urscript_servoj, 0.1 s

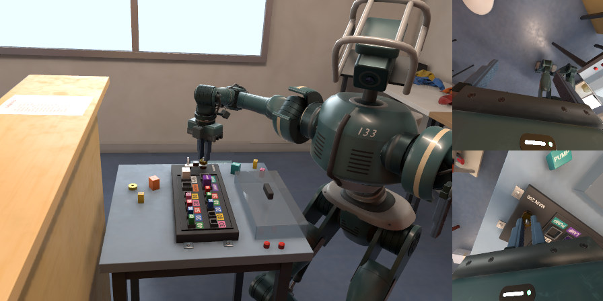R joints 132 101 -117 131 -86 106 -160, 278 -397 71, 0 1 -100, -23 97 1, 15. L joints -11 126 26 92 126 -99 16, 392 408 261, 0 0 -100, 0 -100 0, 110. Torso joints 256. Base. Camera 1020 497 620, -62 -66 -41, -75 66 6
servoj([2.2998, 1.7653, -2.0347, 2.2914, -1.4941, 1.8447, -2.7994]) # right
rq_move(221) # right
servoj([-0.1977, 2.1937, 0.4534, 1.6009, 2.1942, -1.7265, 0.2873]) # left
rq_move(0) # left
set_torso([0.256])
set_base([0.000, 0.000, 0.0000])

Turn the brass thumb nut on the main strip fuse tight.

servoj([2.2738, 1.7748, -2.0401, 2.3000, -1.5223, 1.8191, -2.9272]) # right
servoj([-0.2003, 2.1961, 0.4546, 1.6000, 2.1954, -1.7257, 0.2879]) # left
set_base([0.000, 0.000, -0.0001])
